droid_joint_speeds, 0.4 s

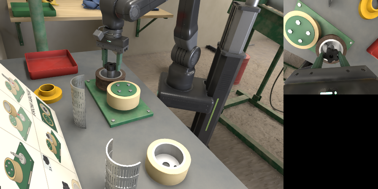R joints -55 23 84 0 73 159, 375 332 117, 0 0 -100, 97 -24 0, 47. Torso joints 351. Camera 205 1061 494, 4 -83 -56, -99 -13 11

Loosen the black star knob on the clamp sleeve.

[0.01, 0.00, -0.01, 0.02, 0.01, -1.43, 0.66, 0.000]
